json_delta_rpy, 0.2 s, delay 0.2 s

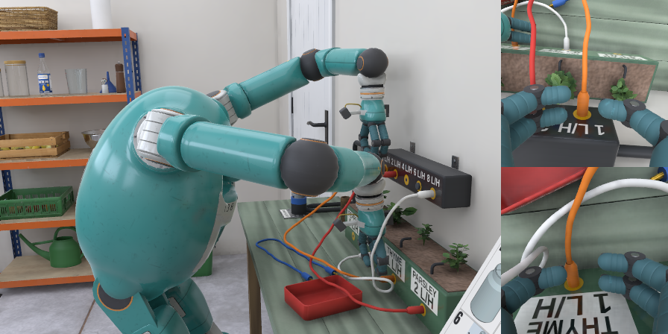R 493 -117 48, 10 3 -99, -19 98 1, 28, tips 0 -25 130, 12 20 131, -12 20 131. L 498 67 268, 1 -1 -100, -28 96 -2, 26, tips 0 21 130, 12 -20 131, -12 -24 131. Base. Camera 372 -1140 497, -15 97 -20, 99 14 -3

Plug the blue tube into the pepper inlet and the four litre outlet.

{"right": {"position": {"x": -6.2, "y": 6.8, "z": 38.2}, "grip": 0.19, "thumb": {"thumb_x": 0.0, "thumb_y": 1.4, "thumb_z": 0.1}}, "left": {"position": {"x": -32.8, "y": 10.4, "z": 3.6}, "rotation": {"roll": -3.8, "pitch": -9.7, "yaw": 0.3}, "grip": 0.19}}
